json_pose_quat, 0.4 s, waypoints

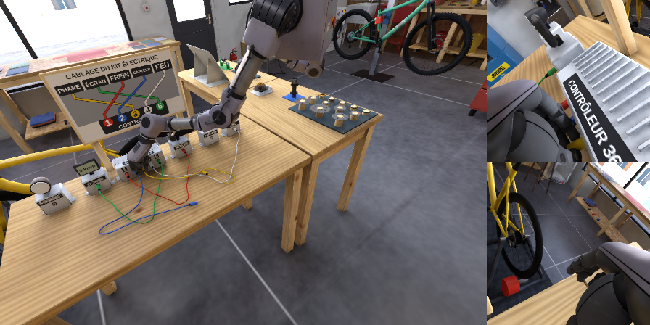R 398 -329 213, 0 2 -100, 100 0 0, 96, tips 15 -12 123, 26 106 124, 5 106 125, -16 106 122, -40 102 103. L 569 436 49, 0 -1 -100, -49 -87 0, 6, tips 14 -35 124, 21 -57 125, 5 -56 125, -12 -43 55, -28 -40 50. Base. Camera -200 920 672, 36 -68 -63, -91 -42 -7
{"right": {"position": [0.398, -0.329, 0.213], "rotation": [0.010, -0.708, -0.706, -0.007], "gripper": 0.096, "thumb": [0.015, -0.012, 0.123], "index": [0.026, 0.106, 0.124], "middle": [0.005, 0.106, 0.125], "ring": [-0.016, 0.106, 0.122], "little": [-0.040, 0.102, 0.103]}, "left": {"position": [0.569, 0.436, 0.049], "rotation": [0.002, 0.967, -0.255, 0.002], "gripper": 0.006, "thumb": [0.014, -0.035, 0.124], "index": [0.021, -0.057, 0.125], "middle": [0.005, -0.056, 0.125], "ring": [-0.012, -0.043, 0.055], "little": [-0.028, -0.040, 0.050]}, "base": [0.000, 0.000, 0.000]}

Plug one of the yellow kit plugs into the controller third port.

{"right": {"position": [0.400, -0.330, 0.214], "index": [0.026, 0.105, 0.124]}, "left": {"position": [0.582, 0.427, 0.051], "rotation": [0.007, 0.966, -0.259, 0.009], "gripper": 0.000, "thumb": [0.019, -0.054, 0.116], "index": [0.020, -0.047, 0.121], "middle": [0.005, -0.045, 0.119], "little": [-0.027, -0.039, 0.051]}}
